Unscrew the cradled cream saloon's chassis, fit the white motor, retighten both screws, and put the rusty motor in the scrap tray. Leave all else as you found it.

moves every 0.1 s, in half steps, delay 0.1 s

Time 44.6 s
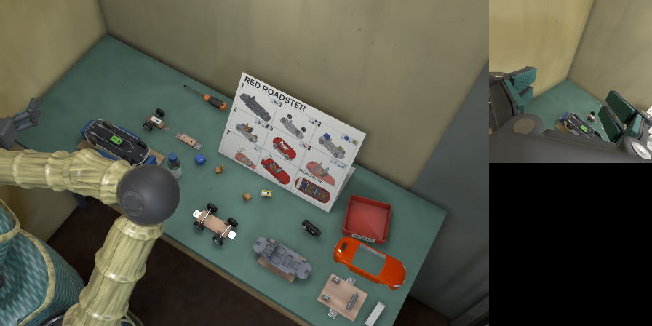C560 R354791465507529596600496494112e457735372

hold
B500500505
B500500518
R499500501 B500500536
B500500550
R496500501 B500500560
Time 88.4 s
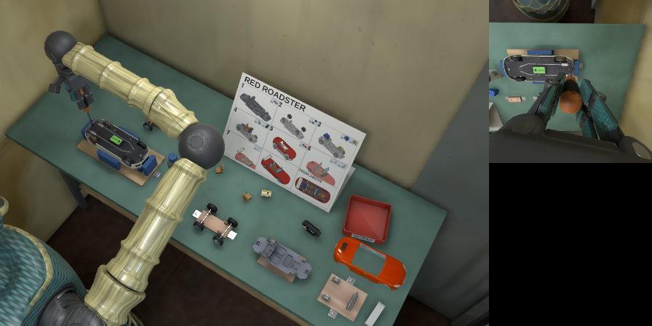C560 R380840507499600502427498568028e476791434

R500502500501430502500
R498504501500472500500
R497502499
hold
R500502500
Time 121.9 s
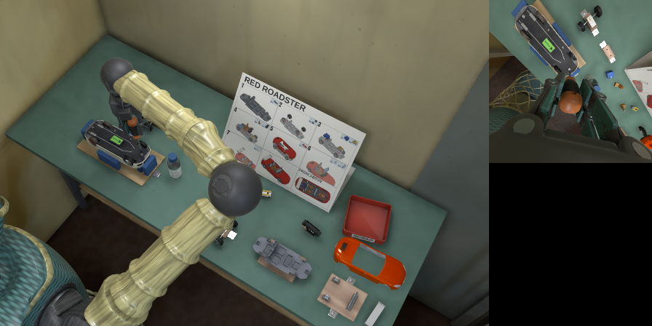C560 R423837480502600499600498503028e498760388

R498506501
R498514501
R498518501500502500500
R498516501500498500500
R497508499500474500500
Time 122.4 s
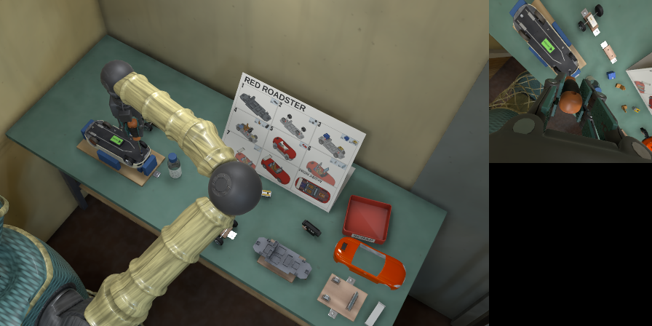C560 R423839480502600499600498503028e498761389

R500502500502450499500
R500504500502428499500
R500502500500410500500
R500502500500404500500
R500502500500404500500
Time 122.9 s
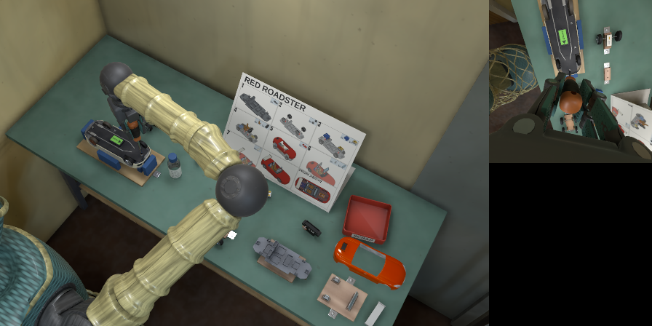C560 R423840480503600501580497560028e501767391

R500502500500404500500
R501502502500404500500
R501502502500404500500e523548512
R500502500501404502500
R500502500501404502500
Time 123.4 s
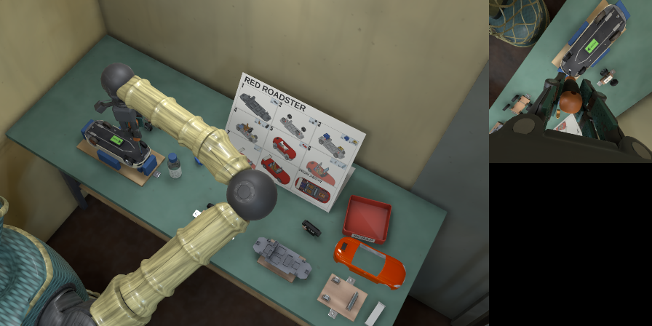C560 R423840480501600502502498600028e507778394

R498502501500404500500
R498502501500404500500
R498502501501404502500
R500502500501404502500
R500502500501412502500e512542512
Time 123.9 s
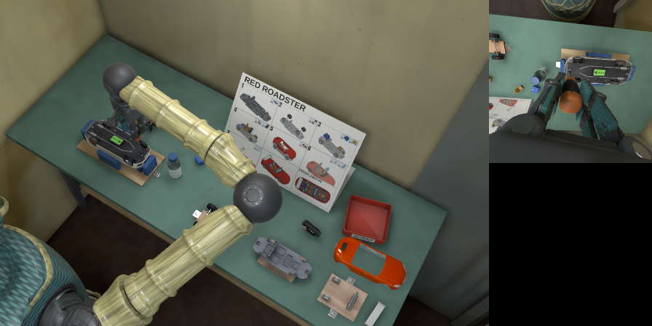C560 R423840480499600502422498563028e511788397

R498502501499444503500
R500502500499480503500
hold
hold
R498490501
